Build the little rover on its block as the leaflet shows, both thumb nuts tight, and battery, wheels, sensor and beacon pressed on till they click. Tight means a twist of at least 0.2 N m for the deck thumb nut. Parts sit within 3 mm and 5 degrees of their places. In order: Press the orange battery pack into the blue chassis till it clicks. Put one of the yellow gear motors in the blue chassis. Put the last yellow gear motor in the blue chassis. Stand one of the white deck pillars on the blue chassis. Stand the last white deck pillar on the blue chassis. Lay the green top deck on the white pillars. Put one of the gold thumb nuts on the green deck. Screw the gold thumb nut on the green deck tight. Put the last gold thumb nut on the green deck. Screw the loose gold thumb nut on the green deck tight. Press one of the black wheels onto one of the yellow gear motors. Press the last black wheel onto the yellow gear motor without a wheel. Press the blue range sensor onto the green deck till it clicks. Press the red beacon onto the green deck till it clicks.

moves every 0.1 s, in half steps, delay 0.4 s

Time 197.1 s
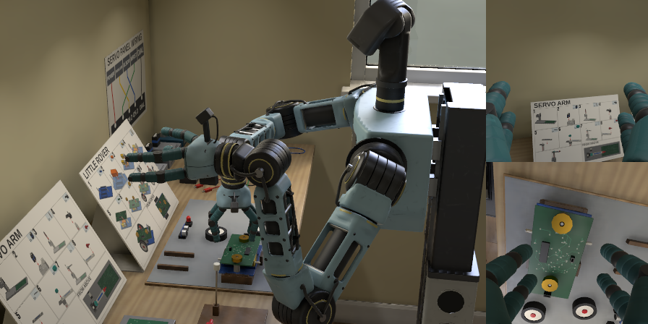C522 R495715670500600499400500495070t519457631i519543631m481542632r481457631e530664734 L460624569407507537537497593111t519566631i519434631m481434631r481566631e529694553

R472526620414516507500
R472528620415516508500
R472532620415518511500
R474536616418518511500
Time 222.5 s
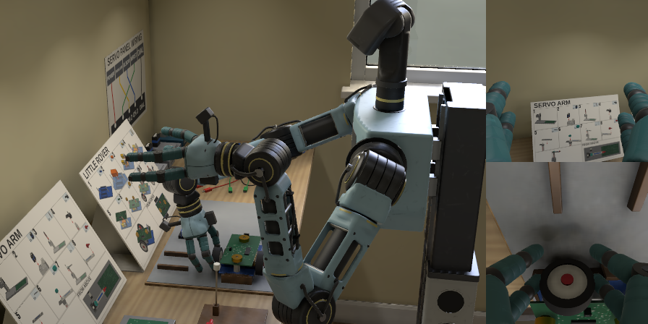C522 R480734670530595495517500599046t519469631i519531631m481533631r481467631e527675715 L460624569407507537537497593111t519566631i519434631m481434631r481566631e529694553

Rm500465489
R503498500r500537487
Rm500465488
hold
Rm500464488r500538487
hold
Rr500538486
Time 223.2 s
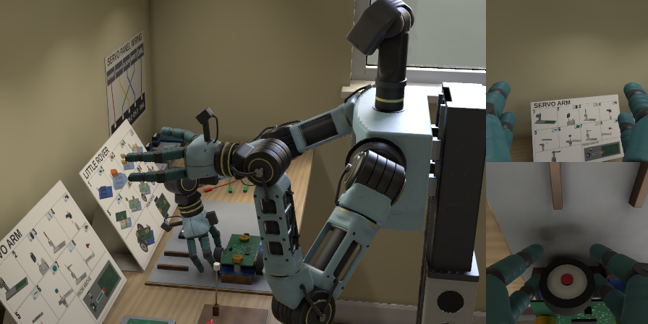C522 R480734669530595495517500599046t519469631i519531631m481533631r481467631e527675715 L460624569407507537537497593111t519566631i519434631m481434631r481566631e529694553

Rr500539486
Rm500463487
Rt500498500i500502500m500464488r500538486
Rt500486500i500514501m500475494r500527493
Ri500514501m500478495r500525494
Ri500511500m500480496r500523495
Rm500482496r500521495
Rm500484497r500519496
Rm500486498r500517497
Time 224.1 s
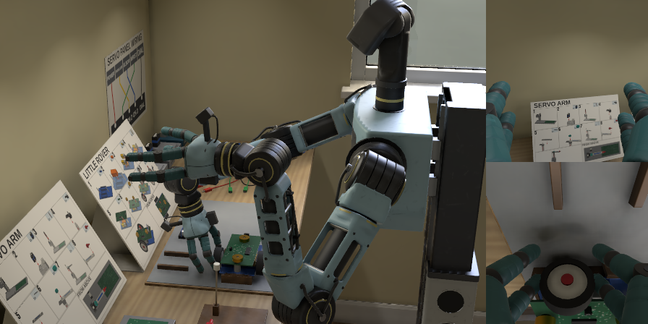C522 R480734669530595495517500599065t519459632i519540632m481533631r481467631e527675715 L460624569407507537537497593111t519566631i519434631m481434631r481566631e529694553

Ri500501500m500488498r500515497
Rm500490498r500512498
Rm500492498r500510498
Rm500494499r500508499
Rm500495499r500506499
Rm500497500r500504499
Rm500499500r500502500
Rm500501500r500500499
Rm500503500r500498500
Rm500504500r500497500
Rm500506500r500495500
Rm500507500r500493500
Rm500506500r500493500
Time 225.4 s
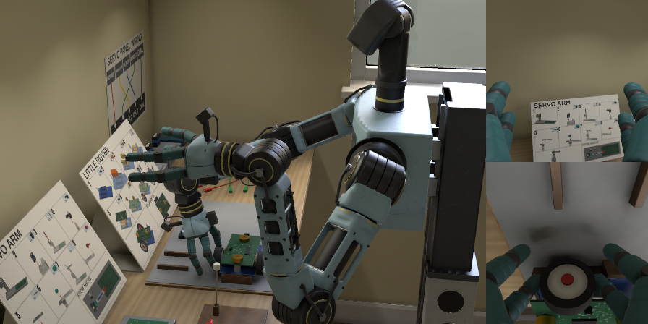C522 R480734669530595495517500599074t519455631i519545631m481536631r481464631e527675715 L460624569407507537537497593111t519566631i519434631m481434631r481566631e529694553

hold
R500492503r500497500
R493478505r500498500
R491458504m500501500
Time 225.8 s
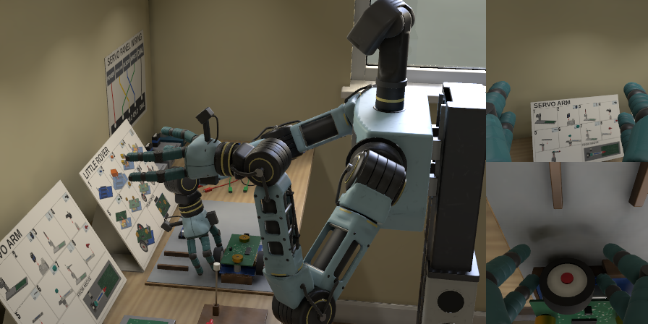C522 R480734669530595495517500599074t519455631i519545631m481543631r481458631e527675715 L460624569407507537537497593111t519566631i519434631m481434631r481566631e529694553

R493438505t500501500i500499500m500499500r500501500
R493432515500486503500t500512500i500489500m500488500r500512500
R488440535500466507500
R483462556500446510500t500511500i500489500m500488500r500512500
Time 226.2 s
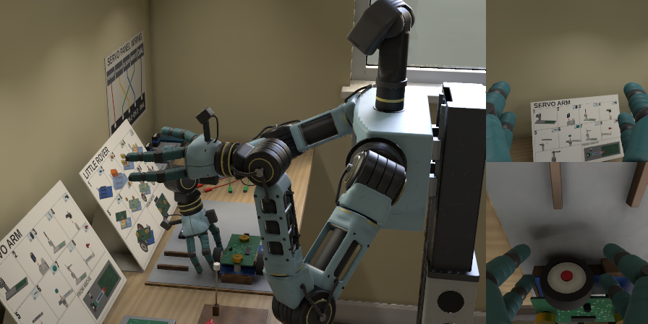C522 R479732670530595495517500599074t519455631i519545631m481544631r481456631e526674715 L460624569407507537537497593111t519566631i519434631m481434631r481566631e529694553

R478484569499434513500t500512500i500488500m500488500r500512500
R477500575498428514500t500512500i500488500m500488500r500512500
R475506579498424514500t500502500i500498500m500498500r500502500
R476508580496424515500t500511496i500483495m500483495r500517495
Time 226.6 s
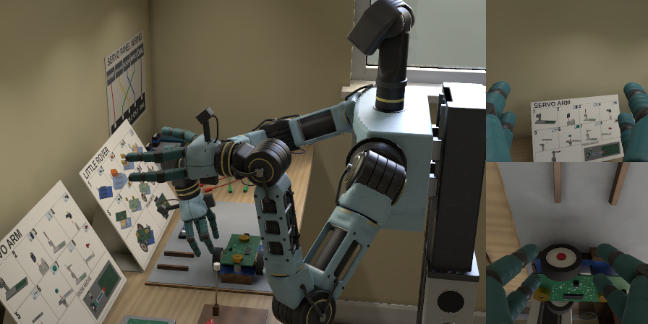C522 R477722674527596499502500600053t519466631i519535631m481534631r481466631e525670718 L460624569407507537537497593111t519566631i519434631m481434631r481566631e529694553

R476508580495422513500t500503500i500495500m500496500r500504500e514484548
R476510580492422513500t500513497i500482495m500482495r500518495e518484551
R475508579492422513500t500499501i500500501m500500501r500500501
R474510582489422512500i500503501m500504501r500496501
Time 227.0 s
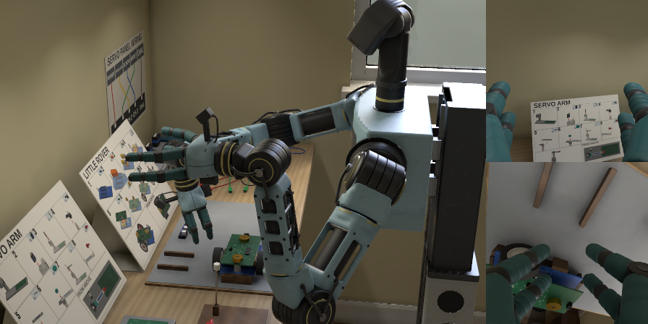C522 R473722685520598506467501594037t519474631i519527632m481526631r481474631e526668723 L460624569407507537537497593111t519566631i519434631m481434631r481566631e529694553

R474510582488422511500
R474510582487424509500
R474512582486424508500t500499501
R477516572487432506500
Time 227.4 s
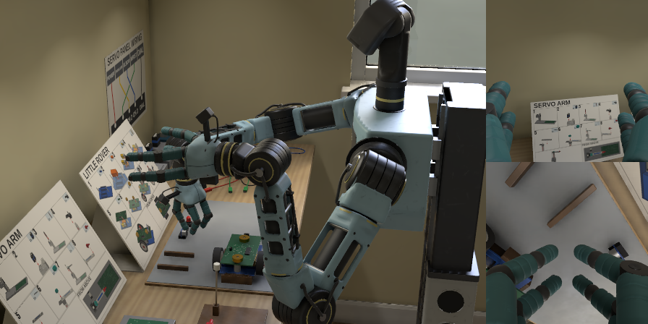C522 R468724699508599508426500567020t519481630i519517630m481516630r481484629e530666733 L460624569407507537537497593111t519566631i519434631m481434631r481566631e529694553

R481524557491446504500
R489522537494464502500
R495516518
R500506507
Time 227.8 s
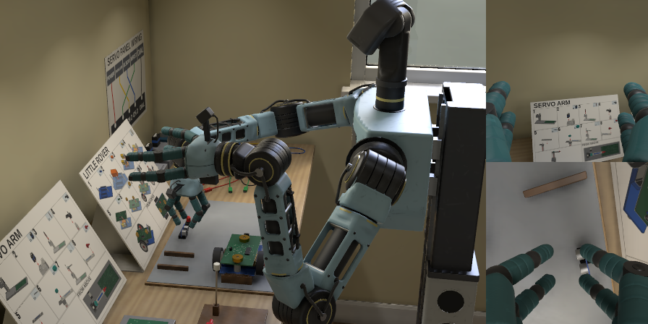C522 R463726712501600503405500531026t519479631i519521631m481521631r481479631e534665739 L460624569407507537537497593111t519566631i519434631m481434631r481566631e529694553

hold
hold
R503502500
R502514499500500503500
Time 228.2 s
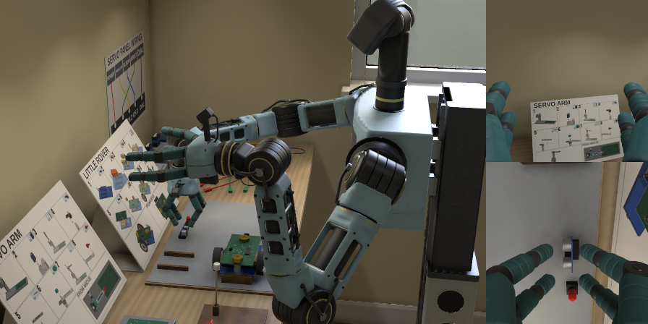C522 R461729716500600500401501516026t519478631i519521631m481521631r481479631e534666739 L460624569407507537537497593111t519566631i519434631m481434631r481566631e529694553

R502530499
R500540500
R502540499
R502528499
R503514500
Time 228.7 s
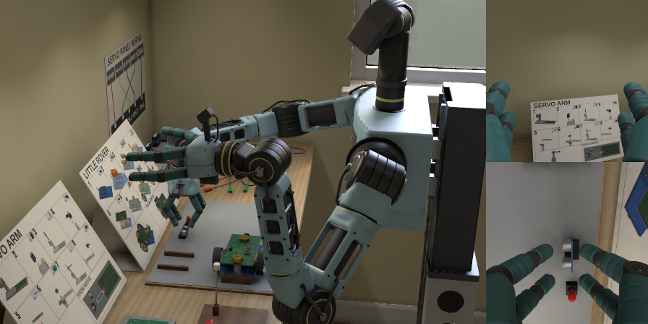C522 R461730716500600500401500516026t519478631i519521631m481521631r481479631e534666739 L460624569407507537537497593111t519566631i519434631m481434631r481566631e529694553

hold
Rt500506499i500496500m500496500r500504500
hold
Ri500495500
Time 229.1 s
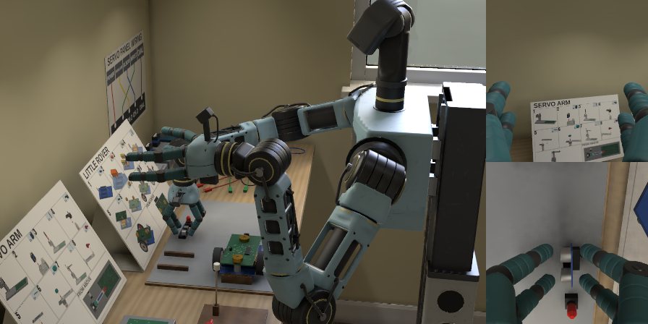C522 R461737716499600500401499516026t519478631i519521631m481521631r481479631e534669738 L460624569407507537537497593111t519566631i519434631m481434631r481566631e529694553

Rt500504500i500496500m500496500r500504500
Rt500504500i500496500m500496500
Ri500496500r500504500
Rt500504500i500496500m500496500r500504500
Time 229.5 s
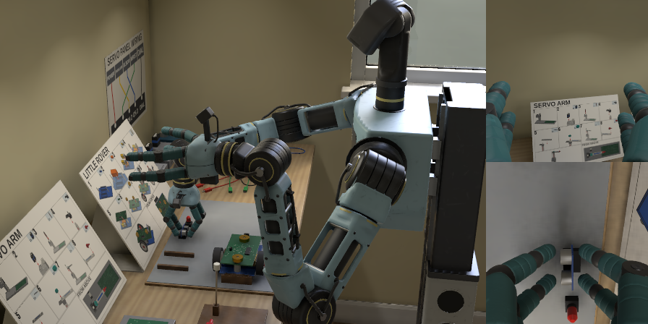C522 R461737716499600500401499516020t519483631i519519631m481519631r481481631e535669738 L460624569407507537537497593111t519566631i519434631m481434631r481566631e529694553

Rt500499500i500496500m500496500
Ri500501500r500504500
Rt500501500i500499500m500499500r500499500
Rt500514495i500481491m500482492r500518492
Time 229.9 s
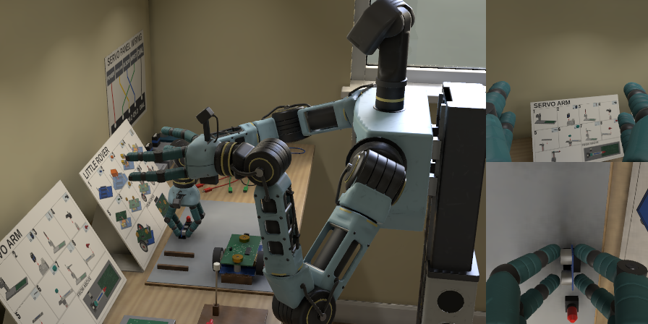C522 R461737716499600500401499516011t519487631i519514631m481515631r481485631e535669738 L460624569407507537537497593111t519566631i519434631m481434631r481566631e529694553

Rt500525487i500464477m500466478r500534478
Rt500531479i500457465m500458465r500542466
Rt500528482i500460469m500460469r500539470
Rt500526484i500461471m500462471r500537473
R503496500502500506500i500462471m500463472r500536473
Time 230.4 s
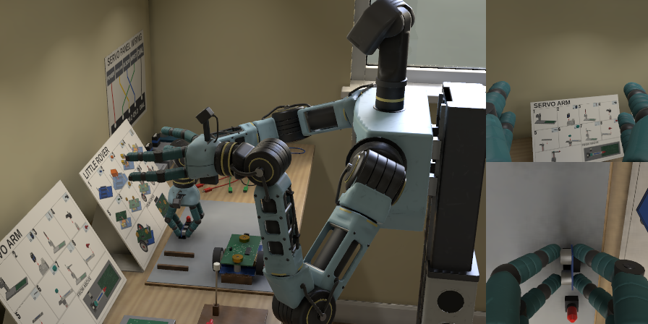C522 R461737716499600500401499516007t519488631i519512631m481512631r481488630e535669738 L460624569407507537537497593111t519566631i519434631m481434631r481566631e529694553

R506494501501500516500
R509492499504500527500e533496543
R512494499505500531500
R512494499504500527500
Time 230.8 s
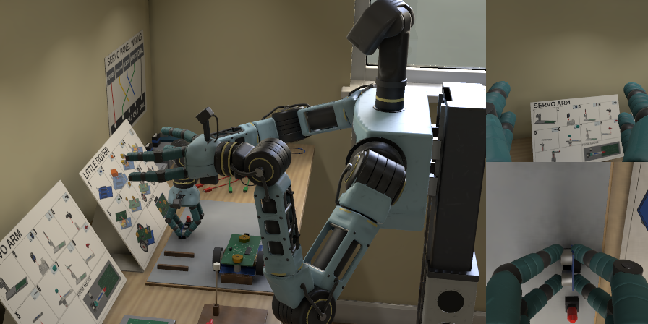C522 R461737716499600500401499515005t519489630i519511630m481511630r481490630e535669738 L460624569407507537537497593111t519566631i519434631m481434631r481566631e529694553

R509492499503500518500
R503492500500500500500i500461470m500461471
R496492501497500478500
R491490501492500461500i500460468m500460469r500536473
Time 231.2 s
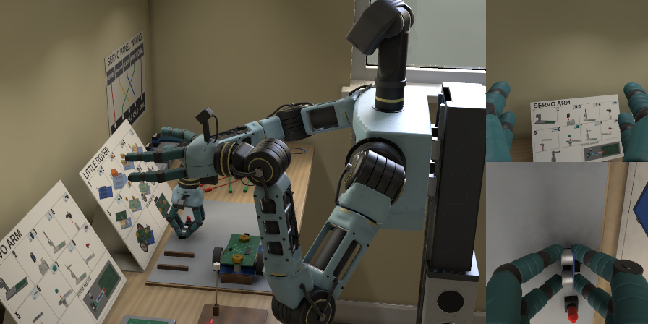C522 R462737716488599502402488515005t519490630i519511631m481512630r481490630e539669743 L460624569407507537537497593111t519566631i519434631m481434631r481566631e529694553

R487490502490500451500
R482490503490500448500
R486490500492500457500
hold
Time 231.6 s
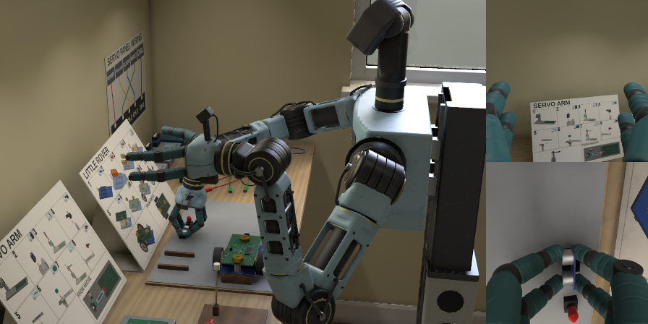C522 R462737716485599502402485515005t519490629i519512631m481512631r481490629e540669744 L460624569407507537537497593111t519566631i519434631m481434631r481566631e529694553

R500490497502500499500t500528483i500461470m500462470r500539471
R509492499506500525500
R517492500508500543500i500462471m500463471
R522494499507500551500
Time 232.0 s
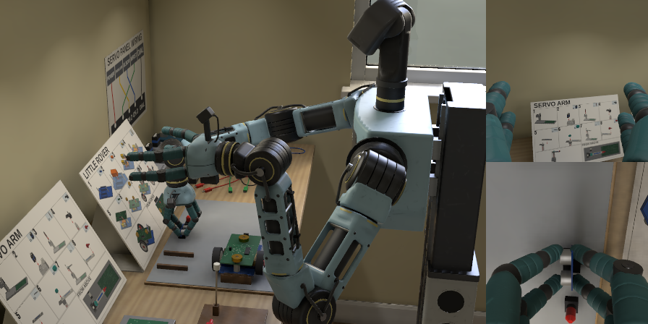C522 R460737717513599497402514515005t519489630i519510630m481511630r481489630e528667728 L460624569407507537537497593111t519566631i519434631m481434631r481566631e529694553

R523494498508500553500
R519494496504500541500t500527484i500462472m500463472r500538472
hold
R505494497497500500500t500525485i500461471r500536473
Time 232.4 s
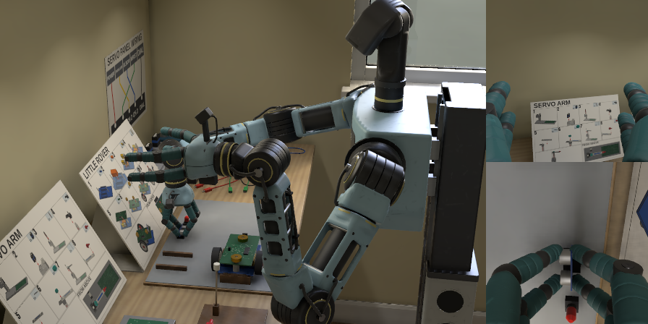C522 R460737717503600500401503515005t519489630i519510630m481510630r481489630e534668738 L460624569407507537537497593111t519566631i519434631m481434631r481566631e529694553

R496492498496500476500t500524486i500461471m500462472r500535475
R490490500493500459500
R487490499492500450500
R484490499490500448500t500523486m500463472r500534476
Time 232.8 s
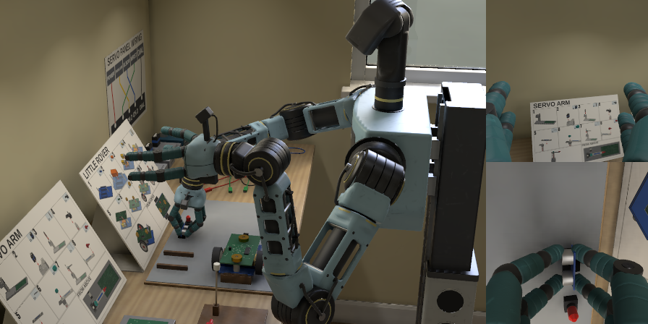C522 R462737717482598503403482515005t519490629i519512631m481512631r481490630e541669745 L460624569407507537537497593111t519566631i519434631m481434631r481566631e529694553

R489490498491500460500
Rt500524486i500463473m500464474
R503492498502500503500t500526485i500463472m500464473r500537473
R510492498507500527500e544506579
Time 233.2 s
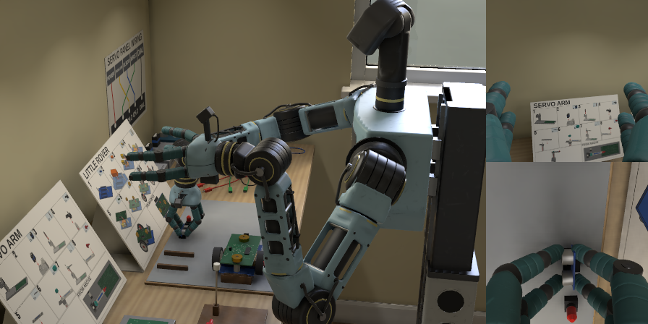C522 R461737717504600499401504515005t519490630i519512631m481511631r481490630e531668733 L460624569407507537537497593111t519566631i519434631m481434631r481566631e529694553

R516492498508500539500e560508602
R516492499503500529500
hold
hold
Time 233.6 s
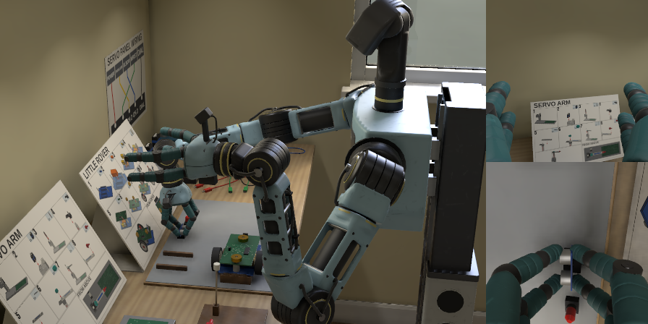C522 R460737716515599497402515515005t519489630i519511630m481511630r481489630e528667729 L459625569407507537537497593111t519566631i519434631m481434631r481566631e529694553

hold
hold
hold
R509496499503500522500
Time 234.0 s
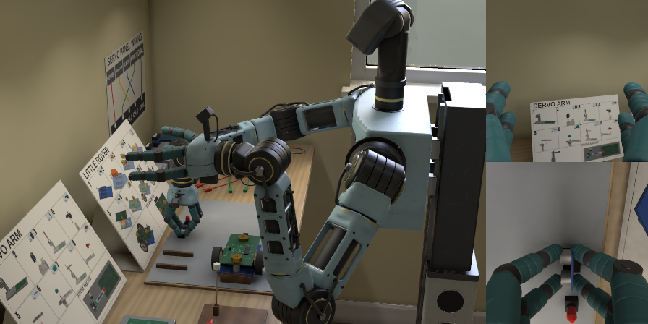C522 R461737717500600500401500515005t519489630i519511630m481511630r481489630e534667738 L460624569407507537537497593111t519566631i519434631m481434631r481566631e529694553

R513498498506500540500
R515496497506500540500
R510494498502500520500
R502494499498500494500
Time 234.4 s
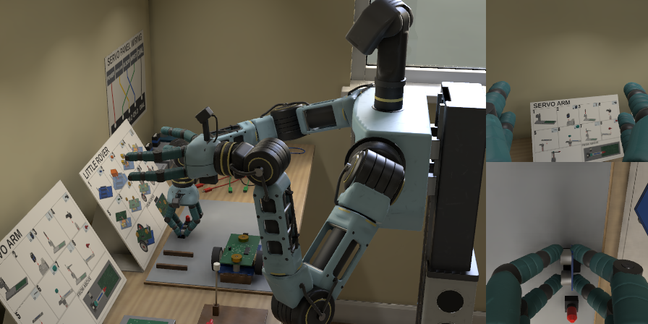C522 R461737717499600500401499515005t519489630i519511630m481511630r481489630e534667738 L460624569407507537537497593111t519566631i519434631m481434631r481566631e529694553

R493492500495500472500
R488492501493500459500
R486492500493500451500
R484492501493500451500
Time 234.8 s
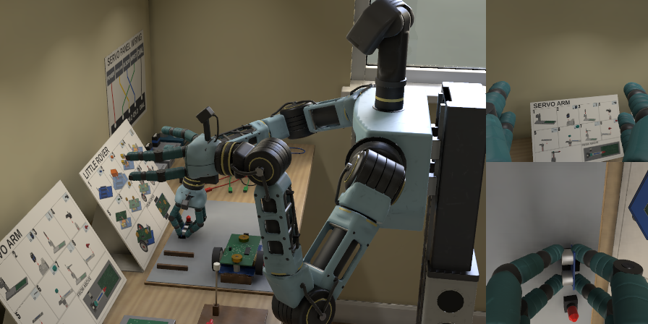C522 R462737717482598503403482515005t519490630i519512631m481512631r481490630e541668746 L460624569407507537537497593111t519566631i519434631m481434631r481566631e529694553

R488490501494500463500
hold
R502492499501500504500
R510494500504500527500
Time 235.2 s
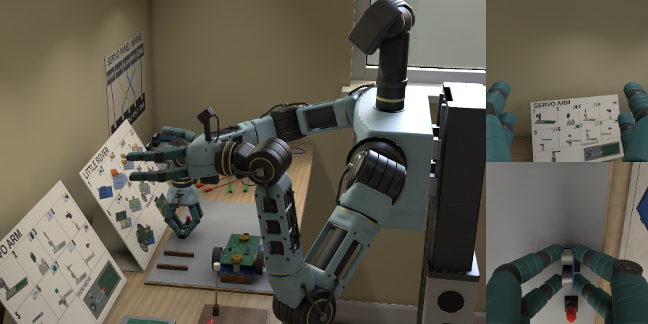C522 R461737717505600499401505515005t519489630i519511631m481511630r481489630e533667737 L460624569407507537537497593111t519566631i519434631m481434631r481566631e529694553

R517494500508500543500
R520496501508500550500t500525485i500463473r500536474e574508609
R522496499507502551500
R519496499504502541500
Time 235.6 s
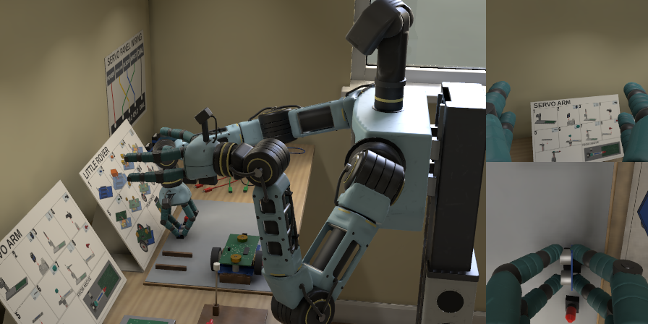C522 R459737716513599498402513515005t519489630i519511630m481511630r481489630e528666728 L459624569407507537537497593111t519566631i519434631m481434631r481566631e529694553

hold
R508494497498500501500
R499492498497500478500i500462471m500462472
R492492499494498463500
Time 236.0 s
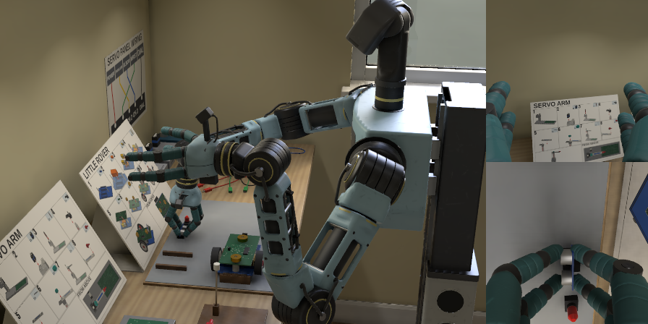C522 R461737717488599502402488515005t519489630i519511630m481511630r481489630e537667741 L460624569407507537537497593111t519566631i519434631m481434631r481566631e530694553

R490492500491498452500
R486492500492500450500
R490492500493500456500
R493492497
